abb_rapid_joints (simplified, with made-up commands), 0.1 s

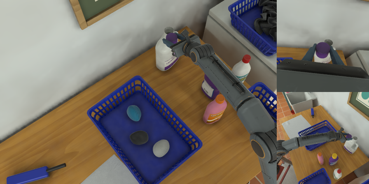R joints -35 37 64 10 22 -12, 837 551 309, 65 54 -53, 64 -77 1, 57. Torso joints 499. Camera 3 482 1393, 43 15 -89, 17 -98 -8
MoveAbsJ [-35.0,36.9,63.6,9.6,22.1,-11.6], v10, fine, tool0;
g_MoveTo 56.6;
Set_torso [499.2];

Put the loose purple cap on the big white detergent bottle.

MoveAbsJ [-31.7,42.3,51.8,26.1,31.3,-31.5], v800, fine, tool0;
g_MoveTo 46.8;
